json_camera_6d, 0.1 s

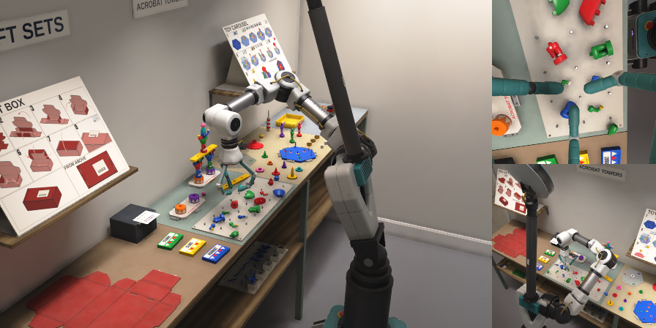R -43 118 2039, 7 90 44, 43 37 -82, 31, tips 0 -22 166, 19 11 166, -19 11 166. Camera 1002, 0 -91 -40
{"arm": {"position": [-0.043, 0.118, 2.039], "rotation": [0.899, -0.244, 0.364, 0.433, 0.370, -0.822], "gripper": 0.031, "thumb": [0.000, -0.022, 0.166], "index": [0.019, 0.011, 0.166], "middle": [-0.019, 0.011, 0.166]}}

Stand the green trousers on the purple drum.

{"arm": {"position": [-0.036, 0.116, 2.041], "rotation": [0.842, -0.302, 0.448, 0.533, 0.328, -0.780], "gripper": 0.035, "thumb": [0.000, -0.024, 0.168], "index": [0.021, 0.012, 0.167], "middle": [-0.021, 0.012, 0.168]}}
